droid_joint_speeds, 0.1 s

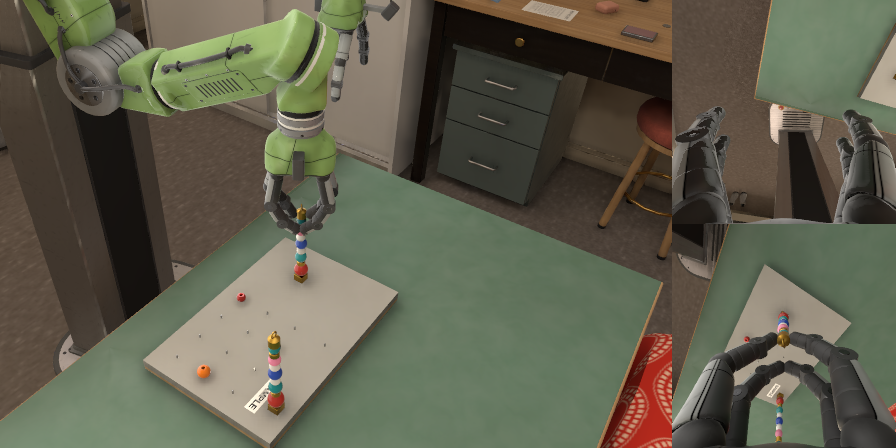R joints 1 -5 17 102 118 150 98, 430 -207 153, 0 0 -100, 95 32 0, 10, tips 18 -13 146, 18 13 146, -18 7 144, -18 -6 144. L joints -16 -41 72 82 119 149 -135, 372 111 223, 0 0 -100, 0 -100 0, 126, tips 18 74 147, 18 -74 147, -18 -74 147, -18 74 147. Torso joints 795. Base. Camera 699 -861 726, -24 73 -63, 94 34 4

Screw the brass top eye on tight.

[0.00, 0.04, -0.28, 0.29, -0.12, 0.14, 2.03, 1.00, 0.000, 0.000, 0.000, 0.000, 0.000, 0.000, 0.000, 0.000, 0.000, 0.000, 0.000, 0.000, 0.00, 0.00, 0.00, 0.00, 0.00, 0.00, 0.00, 0.00, 0.000, 0.000, 0.000, 0.000, 0.000, 0.000, 0.000, 0.000, 0.000, 0.000, 0.000, 0.000, 0.000, 0.000, 0.000, 0.00]
